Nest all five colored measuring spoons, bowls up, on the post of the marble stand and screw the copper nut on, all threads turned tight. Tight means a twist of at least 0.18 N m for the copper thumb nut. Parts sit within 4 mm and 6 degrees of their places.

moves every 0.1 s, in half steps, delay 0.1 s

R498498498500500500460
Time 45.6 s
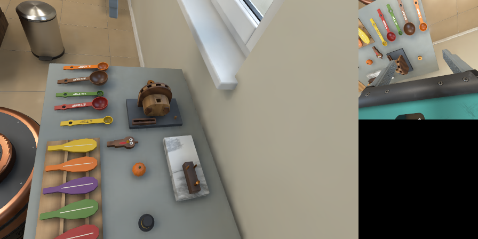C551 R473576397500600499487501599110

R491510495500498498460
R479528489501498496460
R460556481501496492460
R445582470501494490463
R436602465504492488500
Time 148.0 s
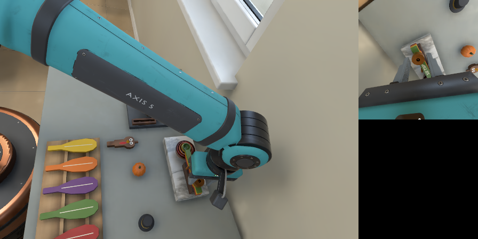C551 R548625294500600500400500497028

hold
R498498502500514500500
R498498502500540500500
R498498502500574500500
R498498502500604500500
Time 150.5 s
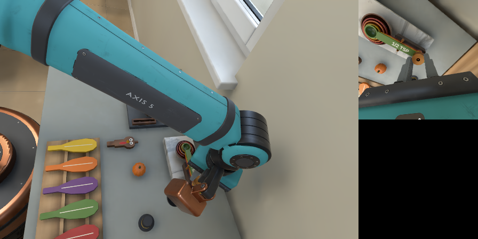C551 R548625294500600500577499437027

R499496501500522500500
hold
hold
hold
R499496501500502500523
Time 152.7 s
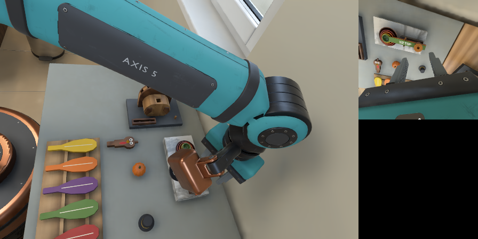C551 R548605294500600500567500426050

hold
hold
hold
hold
hold
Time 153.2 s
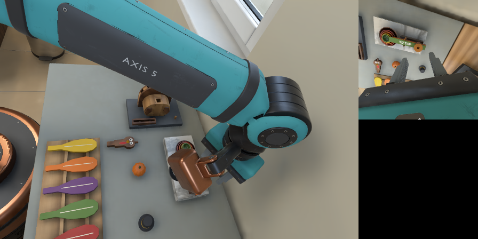C551 R548605294500600500567500426050

done
